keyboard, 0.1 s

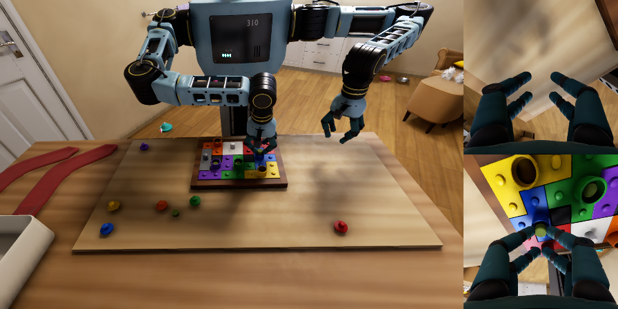R 77 446 528, 5 97 24, -97 0 23, 14, tips 19 -15 131, 19 15 131, -19 9 129, -19 -8 129. L 315 404 526, 3 100 3, -73 0 68, 28, tips 19 22 131, 19 -22 131, -19 -22 131, -19 22 131. Base. Camera 522, -3 67 74, 100 4 0

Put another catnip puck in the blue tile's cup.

R> x2 thumb 0 -3 0 index 0 3 1
